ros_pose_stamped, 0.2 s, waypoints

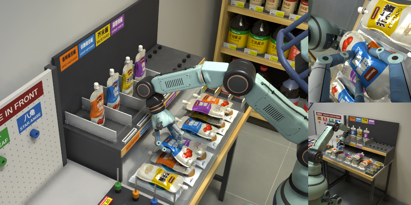R 441 142 124, -59 14 -80, 80 -7 -60, 46, tips 0 -25 146, 28 15 147, -31 17 147. Base. Camera 8 1260 1214, 34 -72 -60, -89 -46 4
pose: {position: {x: 0.4411, y: 0.1418, z: 0.1244}, orientation: {x: -0.710, y: -0.628, z: 0.183, w: 0.262}}
gripper: {position: 0.0458}
thumb: {thumb_x: 0.0000, thumb_y: -0.0250, thumb_z: 0.1458}
index: {index_x: 0.0282, index_y: 0.0151, index_z: 0.1470}
middle: {middle_x: -0.0313, middle_y: 0.0170, middle_z: 0.1472}
base: {forward: 0.0000, left: 0.0000, turn_left: 0.000}

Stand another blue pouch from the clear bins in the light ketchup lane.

pose: {position: {x: 0.4412, y: 0.1417, z: 0.1257}, orientation: {x: -0.710, y: -0.628, z: 0.182, w: 0.263}}
gripper: {position: 0.0286}
thumb: {thumb_x: 0.0000, thumb_y: -0.0239, thumb_z: 0.1455}
index: {index_x: 0.0223, index_y: 0.0126, index_z: 0.1454}
middle: {middle_x: -0.0254, middle_y: 0.0145, middle_z: 0.1456}
base: {forward: 0.0001, left: 0.0000, turn_left: 0.000}
